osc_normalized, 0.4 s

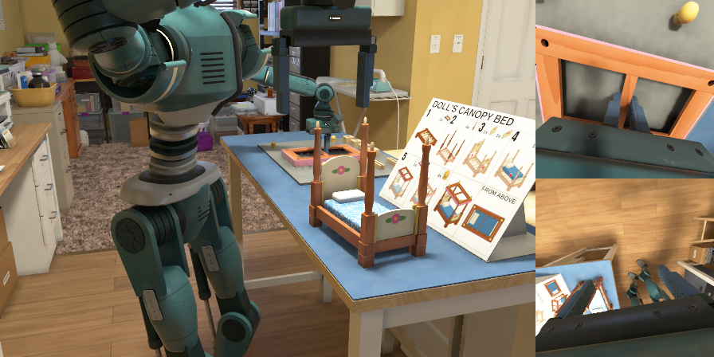R 456 -346 361, 0 0 -100, -72 -70 0, 110. L 175 610 30, -1 0 -100, -79 -61 0, 16. Base. Camera 643 -988 462, -37 88 -30, 92 39 -1

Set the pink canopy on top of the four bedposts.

[0.000, 0.000, 0.000, 0.000, 0.000, 0.000, -1.00, 0.011, -0.015, 0.118, 0.000, 0.001, -0.014, 0.98, 0.000, 0.000, 0.000]
